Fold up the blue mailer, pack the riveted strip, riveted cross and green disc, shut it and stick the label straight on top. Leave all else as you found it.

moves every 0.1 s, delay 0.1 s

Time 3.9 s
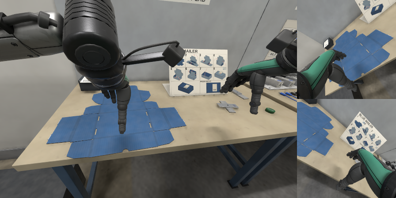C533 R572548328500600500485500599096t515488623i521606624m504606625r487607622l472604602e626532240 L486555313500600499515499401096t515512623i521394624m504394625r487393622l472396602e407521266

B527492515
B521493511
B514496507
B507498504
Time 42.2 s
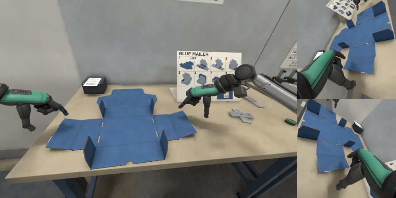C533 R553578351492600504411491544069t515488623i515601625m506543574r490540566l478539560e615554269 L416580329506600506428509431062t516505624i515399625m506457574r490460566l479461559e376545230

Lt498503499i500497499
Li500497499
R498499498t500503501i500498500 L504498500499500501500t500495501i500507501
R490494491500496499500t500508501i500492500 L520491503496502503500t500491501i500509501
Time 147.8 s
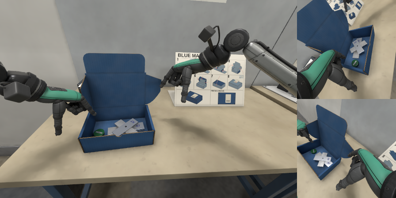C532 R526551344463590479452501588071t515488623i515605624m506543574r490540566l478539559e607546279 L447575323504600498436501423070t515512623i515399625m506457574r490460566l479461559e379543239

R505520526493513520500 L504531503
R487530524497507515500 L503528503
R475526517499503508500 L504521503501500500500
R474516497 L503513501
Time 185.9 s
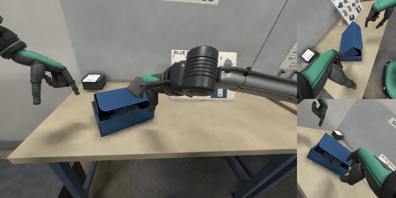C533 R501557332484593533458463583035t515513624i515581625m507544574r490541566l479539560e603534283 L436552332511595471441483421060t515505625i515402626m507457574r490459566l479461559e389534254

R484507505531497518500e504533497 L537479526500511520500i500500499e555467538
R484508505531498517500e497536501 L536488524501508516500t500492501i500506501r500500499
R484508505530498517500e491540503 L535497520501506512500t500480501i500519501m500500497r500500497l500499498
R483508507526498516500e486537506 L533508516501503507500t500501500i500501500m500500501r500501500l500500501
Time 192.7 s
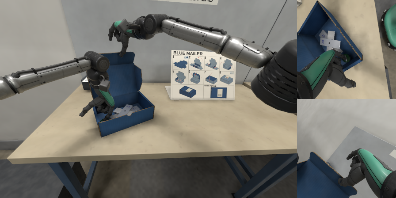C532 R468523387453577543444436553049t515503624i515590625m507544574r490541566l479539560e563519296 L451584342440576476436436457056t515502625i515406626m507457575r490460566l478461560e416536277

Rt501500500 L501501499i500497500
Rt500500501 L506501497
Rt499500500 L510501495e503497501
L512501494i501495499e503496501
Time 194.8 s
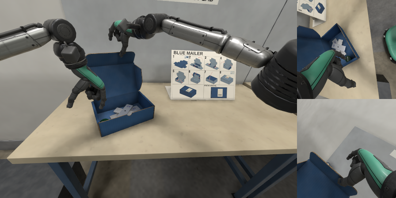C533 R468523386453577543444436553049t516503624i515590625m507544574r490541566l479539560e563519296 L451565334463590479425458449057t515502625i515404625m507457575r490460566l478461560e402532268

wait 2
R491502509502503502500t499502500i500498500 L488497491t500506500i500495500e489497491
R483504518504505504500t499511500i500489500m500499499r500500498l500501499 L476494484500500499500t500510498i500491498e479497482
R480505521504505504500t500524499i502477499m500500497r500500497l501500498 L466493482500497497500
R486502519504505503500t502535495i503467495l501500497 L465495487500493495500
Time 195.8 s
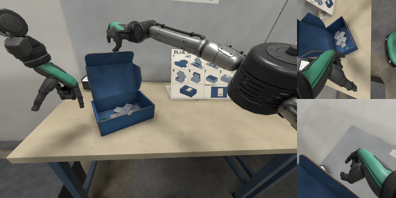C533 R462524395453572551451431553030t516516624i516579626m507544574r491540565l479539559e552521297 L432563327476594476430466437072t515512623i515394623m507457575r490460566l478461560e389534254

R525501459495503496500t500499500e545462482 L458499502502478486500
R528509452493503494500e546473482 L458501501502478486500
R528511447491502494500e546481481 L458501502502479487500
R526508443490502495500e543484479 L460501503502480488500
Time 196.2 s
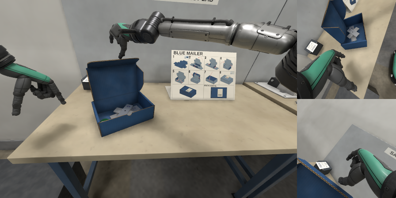C532 R470525381459577549450436558043t515507624i515586625m507544574r490541566l479539560e568509291 L416563329503597474447479418072t515512623i515394624m507457575r490460566l478461560e382537245

R524507441489501495500e539487478 L474501502501487492500
R521507441488502495500e533489478
R516514445486503494500e522490482
R509524451484504493500e510492489
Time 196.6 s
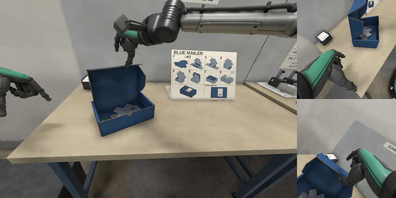C533 R479528358464585539448447567043t515507624i515587625m507544574r490541566l479539560e584503282 L406564330519596478462486409072t515512623i515394624m507457575r490460566l478461560e379539239

R498533459481505492500e495492497 L500499500
R489540467479506492500 L500500500500500500500
R481543479480505493500
R477543492482504494500 L500500500
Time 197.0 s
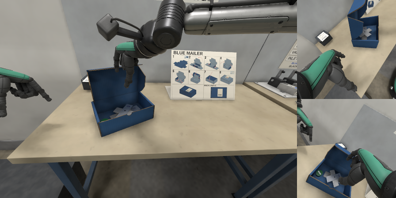C532 R480541340474595519450470581043t515507624i515587625m507544574r490541566l479539560e584500280 L406564330519596478462486409072t515512623i515394624m507457575r490460566l478461560e379539239

R473542504485502496500e463510520
R470540512488501497500e461514520
R469539516490500498500e462520520
R471537517491499499500e463524519
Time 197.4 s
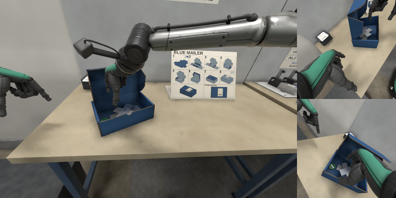C533 R469558339481598498452492587043t515507624i515587625m507544574r490541566l479539560e570504288 L406564330519596478462486409072t515512623i515394624m507457575r490460566l478461560e379539239

R481524511e475517512
R492509505
hold
hold
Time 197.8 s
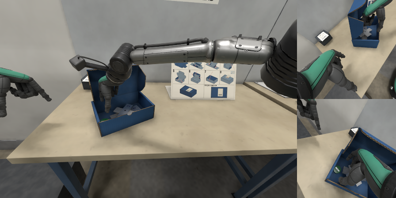C533 R461568344482598490451500587043t515507624i515587625m507544574r490541566l479539560e560511293 L406564330519596477462486409072t515512623i515394624m507457575r490460566l478461560e379539239

R501499500500500500500
R500500500
hold
hold
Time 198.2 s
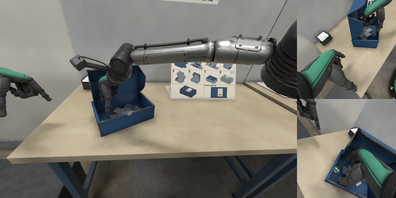C533 R461568344482598490451500587043t515507624i515587625m507544574r490541566l479539560e560511293 L406564330519596478462486409072t515512623i515394624m507457575r490460566l478461560e379539239

hold
L501499500
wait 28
R497511502
R494523504
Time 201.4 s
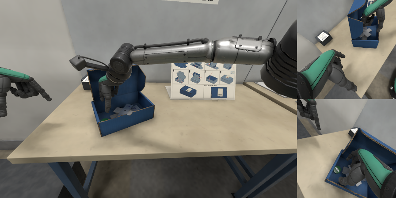C533 R461568344482598490451500587043t515507624i515587625m507544574r490541566l479539560e560511293 L406564330519596478462486409072t515512623i515394624m507457575r490460566l478461560e379539239

R493531505
R494529504
R495526503e491508503
R496523501
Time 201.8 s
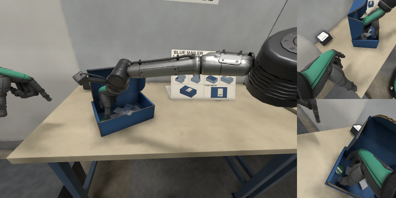C533 R459580346482598490451500587043t515507624i515587625m507544574r490541566l479539560e557516295 L406564330519596477462486409072t515512623i515394624m507457575r490460566l478461560e379539239

R498521500 L500499499
R499521499
R499520500e499513504
R498519499e499516505
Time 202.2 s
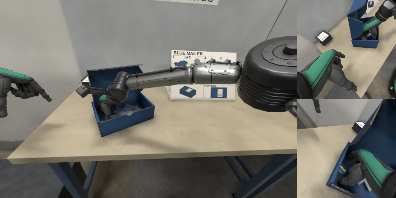C532 R458589346482598490451500587043t515507624i515587625m507544574r490541566l479539560e554519297 L406564330519596478462486409072t515512623i515394624m507457575r490460566l478461560e379539239

R499511500e501511503
Re501504501
hold
R500500499
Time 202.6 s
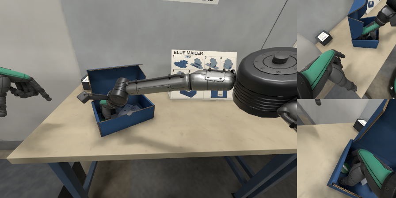C533 R457593346482598490451500587043t515507624i515587625m507544574r490541566l479539560e554523298 L406563330519596478462486409072t515512623i515394624m507457575r490460566l478461560e379539239

hold
Rt500505500i500495500
hold
R500500499i500495500
Rt500504500i500495500
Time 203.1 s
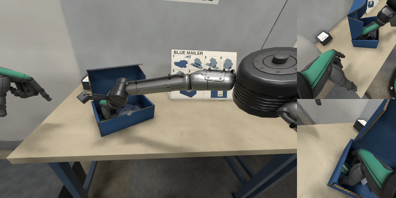C533 R457593346482598490451500587037t515511624i515582625m507544574r490541566l479539560e554523298 L406564330519596478462486409072t515512623i515394624m507457575r490460566l478461560e379539239

Ri500495500
Rt500503500i500495500
Rt500504500i500495500
Rt500504500i500495500
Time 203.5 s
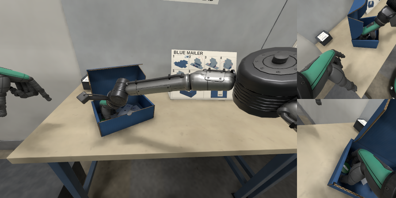C533 R457593346482598490451500587031t515514624i515577625m507544574r490541566l479539560e554523298 L406564330519596478462486409072t515512623i515394624m507457575r490460566l478461560e379539239

Rt500504500i500495500
Rt500504500i500495500
Rt500504500i500495500
Rt499500500i499500500
Rt500504499i500495499m500500499
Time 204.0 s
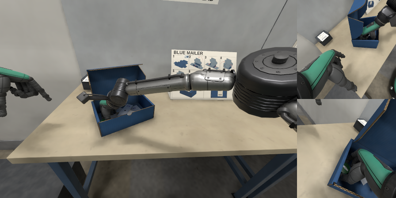C533 R457593346482598490451500587024t515518624i515572626m507544574r490541566l479539560e554523298 L406564330519596478462486409072t515512623i515394624m507457575r490460566l478461560e379539239

Rt500510498i501490497m500500497r500500497l500500498
Rt501515497i502485496l501500497
Rm500500497
Rt501515497m500500497r499500497l501501497
Rt501512498i501489498m500500497
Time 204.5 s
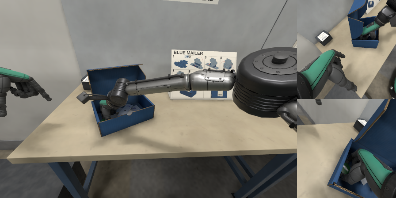C533 R457593346482598490451500587022t515520624i515570625m507544571r491541563l479539557e554523298 L406564330519596478462486409072t515512623i515394624m507457575r490460566l478461560e379539239

Rt501508499i501493499m500500497r500500497l500500498
Rt501506499i501494499m500500497r500500497l500500498
Rm500500497l500500498
Rr500501498
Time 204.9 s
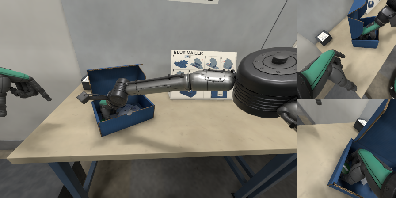C533 R457593346482598490451500587022t515520624i515570625m507544567r490540559l479540554e554523298 L406564330519596478462486409072t515512623i515394624m507457575r490460566l478461560e379539239

Rt500506499m500501498l500501499
hold
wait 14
R502491501
R505483503
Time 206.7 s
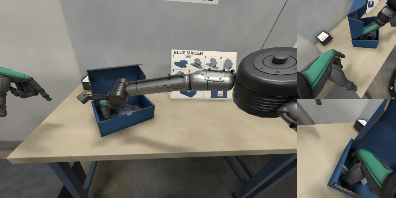C533 R457593346482598490451500587023t515519624i515570625m507545565r490541558l479541553e554523298 L406564330519596478462486409072t515512623i515394624m507457575r490460566l478461560e379539239

R509477507
R513479511
R520484518
R526490523
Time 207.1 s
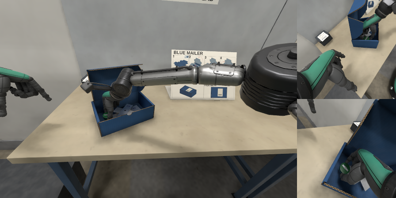C533 R461585349482598490451500587023t515519624i515570625m507545565r490541558l479541553e557521297 L406563330519596478462486409072t515512623i515394624m507457575r490460566l478461560e379539239

R530496526
R530499526e516506500
R527503522
R520505517
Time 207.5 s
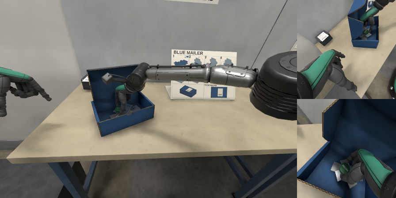C533 R473583359482598490451500587023t515519624i515570625m507545565r490541558l479541553e564524297 L406563330519596478462486409072t515512623i515394624m507457575r490460566l478461560e379539239

R511508510
R505510505
R502507501
hold
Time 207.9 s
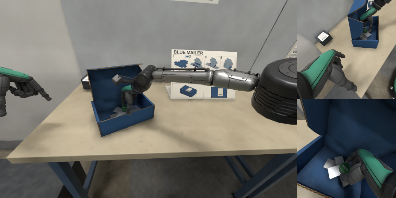C533 R477587363482598490451500587023t515519624i515570625m507545565r490541558l479541553e566526298 L406563330519596478462486409072t515512623i515394624m507457575r490460566l478461560e379539239

hold
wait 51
Rt501504500i500497500
Rt500501500i500499500
Rt500499500i500501500
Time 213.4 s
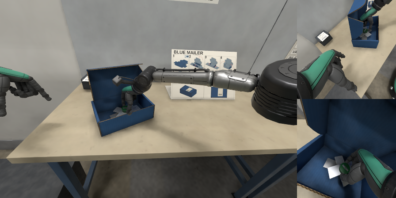C533 R478587363482598490451500587024t515519624i515571625m507545565r490541558l479541553e567527298 L406563330519596478462486409072t515512623i515394624m507457575r490460566l478461560e379539239

Rt500498500i500501500
Rt500498500i500502500
Rt500497500i500503500
Rt500493500i500509500m500499503r500500502l500500502
Ri500509500m500499505r500498503
Ri500507500m500499507r500497504l501498503
Ri500504500m500500506r500498503l501498503
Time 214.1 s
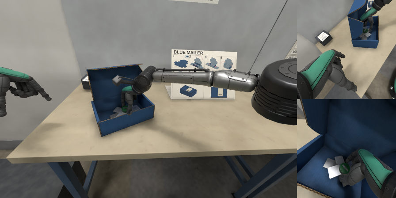C533 R478587363482598490451500587034t515512624i515579625m507544567r490541560l478541554e567527298 L406563330519596478462486409072t515512623i515394624m507457575r490460566l478461560e379539239

Rr500500502l501499503
Ri500501500m499500503r500500502l500500502
Rr500500502l500500502
Rr500500502l500500502
R500499500
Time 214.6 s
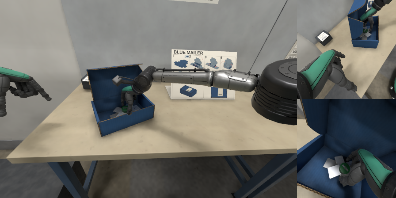C533 R478587363482598490451500587038t515510624i515583625m506543574r490539564l479539558e567527298 L406563330519596478462486409072t515512623i515394624m507457575r490460566l478461560e379539239

Rr500501501
R500495499
R500484498
R501472493501500499500 L502502504500501499500
R503464484502500497500e507475492 L508510515500503497500
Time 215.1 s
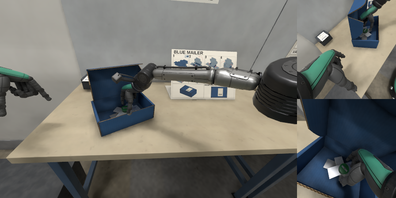C533 R478583363482598490451500587038t515510624i515583625m506543574r491540565l479539559e567526297 L406563330519596477462486409072t515512623i515394624m507457575r490460566l478461560e379539239

R504460474504500496500e511468488 L513517526500505495500
R505455467506500496500e517466484 L515521531500506494500
R506453463508500498500e521468481 L515522531500506494500
R506450461510500500500e523469478 L516521530500506494500
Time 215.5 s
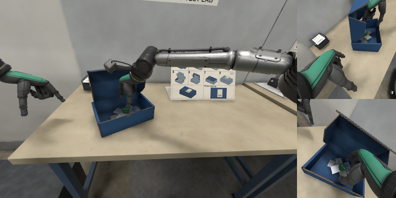C532 R479567353486599497451496587038t515510624i515583625m506543574r491540565l479539559e572515294 L411571340524594475454488412072t515512623i515394624m507457575r490460566l478461560e384541248

R503448464512501501500e519471477 L517520529500505494500
R496445473513501502500e510473480 L518517528500504495500
R488445486514501502500e498477485 L521517525500504496500
R480446501514500503500e485480491 L523515523501503497500
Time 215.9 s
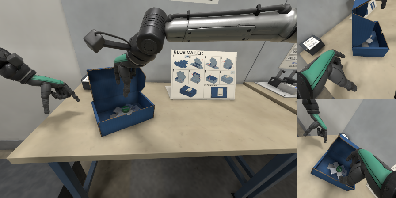C533 R479546341485598515452480586038t515510624i515583625m506543574r491540565l479539559e579503285 L419578351529592473447491415072t515512623i515394624m507457575r490460566l478461560e394544261

R475452513513501503500e477485496 L526515521
R472461523510501502500e472490501 L528511519500501499500
R473475528507501501500e468498506 L530510515500501500500
R474488534504500501500e465504510 L529508512
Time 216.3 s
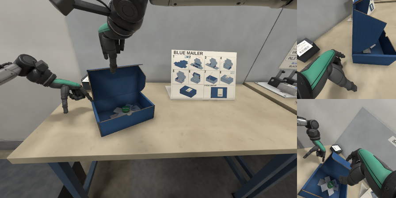C532 R469528347482594530454465582038t515510624i515583625m506543574r491540565l479539559e571497282 L430584359531591472445493417072t515512623i515394624m507457575r490460566l478461560e405545270

R474498538 L526508508
R473501541501500500500 L521503504
R478505533500500499500 L516503498
R489509515498500499500 L511500494
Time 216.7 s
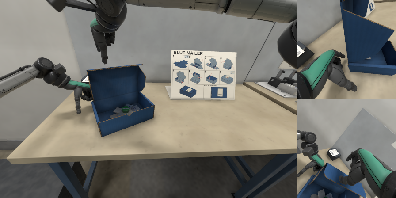C533 R459526362482593531454464581038t515510624i515583625m506543574r491540565l479539559e556500287 L440586362530591472445493417072t515512623i515394624m507457575r490460566l478461560e410546273

R502513497497500499500 L508500493
R510516486498500499500 L505498495
R514520479500500500500e524493496
R518527471505500503500e536490492
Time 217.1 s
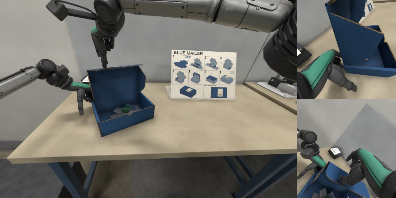C533 R459532361484594529453467582038t515510624i515583625m506543574r491540565l479539559e553503289 L442586360530591472445493417072t515512623i515394624m507457575r490460566l478461560e407548271

R519532466509500506500e539492491
R518534468511499507500e534500495
R513533476510499506500e524508501
R508531484507499505500e515512505
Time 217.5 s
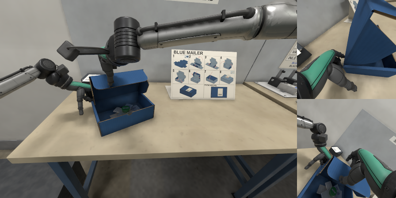C533 R466543349477588541457453577037t515511624i515583625m506543574r491540565l479539559e567500286 L442586360530591472445493417072t515512623i515394624m507457575r490460566l478461560e406548271

R504528490506500504500
R502526495505500503500
R499524500504500502500i501497500
R498519503i502495501 Lm499500499
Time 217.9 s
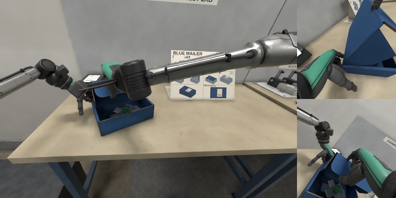C532 R468551346471581551460441571040t515511624i514587625m506543574r491540565l479539559e572505289 L442586360530591473445493417072t515512623i515394624m507457575r490460566l478461560e406548272

Rt500503500
Rt500508500i502489501m501500498r500501499l500500499
Rt500513499i503484500m501500497r500500497l500500497
Rt501517498i504478499l501500497
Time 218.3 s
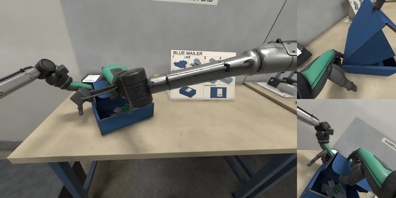C532 R468552346470579553462439569038t515513624i513588624m506543573r491540565l479539559e573508290 L442586360531591472445493417072t515512623i515394624m506456574r490460566l478461560e406548272

Rt501512499i503483500m500500497r500500497
Rt501507500i503489501m500500497r500500497l501501498
Rm500500497l500500498 Lm501501500
Rt501504500i503492501m500500497r499500497l500500498
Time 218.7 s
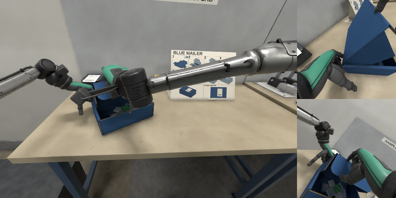C532 R468552346470579553462439569032t514516624i513583624m507544570r491540561l479540555e573508290 L442586360531591472445493417072t515512623i515394624m506456574r490460566l478461560e406548272

Rt501502500i502494501m500500497r499501498l500500498
Rt501501500i502495501m500501498l500501499
Rt501500500i502496501m500501500r500502500l500501500
Rt501499500i502497501m500500502r500501502l500500502
Rm500499503r500500503
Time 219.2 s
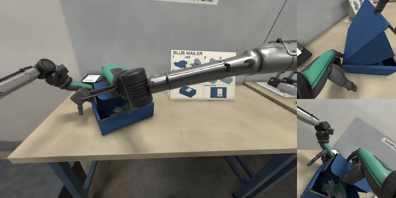C532 R468552346470579553462439569032t514516625i513583625m507544566r490541559l479540554e573507290 L442586360531591472445493417072t515512623i515394624m507456574r490460566l478461560e406548272

Rt500498500i502498501m500499503l500499503
Rt500496500m500500503r500500502
Rr500500502 Lm499501500
Rm500500502l501500501
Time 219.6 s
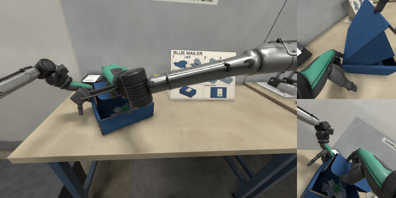C532 R468552346470579553462439569034t515515625i513584625m507543570r490541562l478539557e573507290 L442586360531591472445493417072t515512623i515394624m507456574r490460566l478461560e406548272

Ri502498501r500500502l501500501
hold
Rm500500501l500500501 Li501500500
hold
Lm501500501
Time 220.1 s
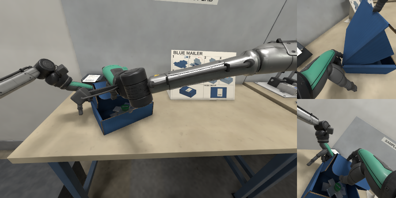C532 R468552346470579553462439569037t515512625i513585625m507543572r490541564l479539558e573507290 L441586360531591472445493417071t515512623i515395624m506457574r490460566l478461560e406548272

Rt501501500i503495501
Rt501503500i503493501m500500499r500500499l500500499 Lm501499501
Rt501504500i503492501m500500497r500500498l501500498 Li501499500m500499501
R499505499t500501500i503495501m500500498
R502496495t500494500i503502501m500500501r500500501l501500500
R503482494495499497500t500487500i502509501m500500503l500500502e505483488 Li501499500
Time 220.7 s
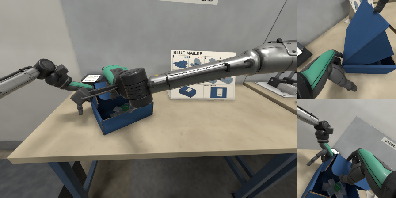C532 R469552346471580553462439570033t515515625i513583625m507543570r490541563l479539557e574507289 L442586360531591472445493417072t515512623i515395624m506457574r490460566l478461560e406548271

R504469495494499496500t500487500i501511500m500500504e504477484 Li501499500
R502459500493499495500r500500502l500500502e500475483
R499457506492499495500e494477485 Li499500500
R492458515491500494500e484482491 Lm500500499
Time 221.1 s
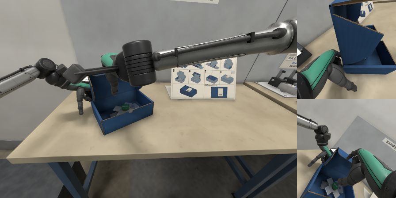C533 R470542343473585546458447573051t515502625i515593626m507543574r490541565l479539559e575500284 L442586360530591472445493417072t515512623i516394624m506456575r490460566l478461560e406547271

R487461523491500494500e475489498
R483468528492500495500
R482478530494500496500 L500501500
R481490531495500497500i500499500
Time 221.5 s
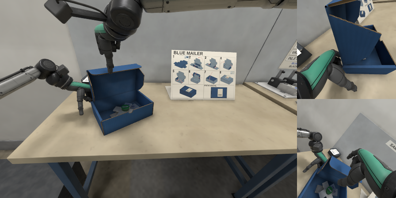C532 R466527351480591535454459579053t515500625i515594625m507543575r490541566l479539560e566495282 L442586360530591472445493417072t515512623i515394624m506456574r490460566l478461560e407548271

R480499533497500498500
R480505534498500499500
R480506535499501499500
R485505525499501499500
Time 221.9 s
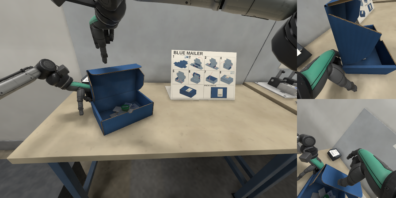C533 R458525363483594529452466581053t515500625i515593625m507543575r490541566l479539560e551501288 L442586360530591472445493417072t515512623i515394624m506456574r490460566l478461560e407548271

R493503512
hold
hold
hold
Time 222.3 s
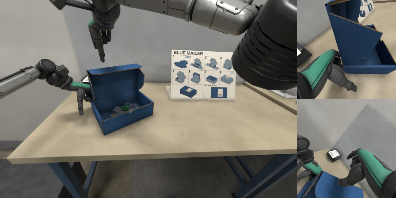C533 R455527370484595527452468582053t515500625i515593625m507543575r490541566l479539560e543506289 L442586360530591472445493417072t515512623i515394624m506456574r490460566l478461560e407548271

R499506497498496499500
R498512493496493497500e503503501
R502515490497494498500
R507514488
